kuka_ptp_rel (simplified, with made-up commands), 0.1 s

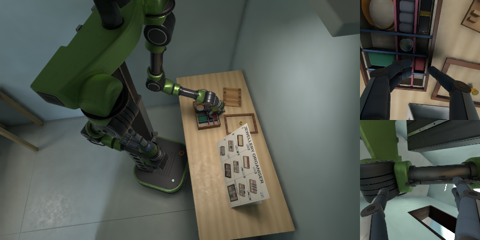R joints 7 -43 129 0 104 0, 66 -219 1421, -76 9 64, -63 8 -77, 126, tips 0 -75 146, 12 74 147, -12 74 147. L joints 8 -17 92 -18 -39 -152, 382 285 862, -2 0 -100, 90 43 -2, 33, tips 0 26 145, 12 -25 147, -12 -24 146. Torso joints 841. Base. Camera 409 -474 2184, -17 43 -88, 96 29 -4

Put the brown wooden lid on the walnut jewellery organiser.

L: PTP_REL {A1 -0.64, A2 0.18, A3 1.24, A4 -0.05, A5 -1.55, A6 0.25}
L: GRIP(39.7)
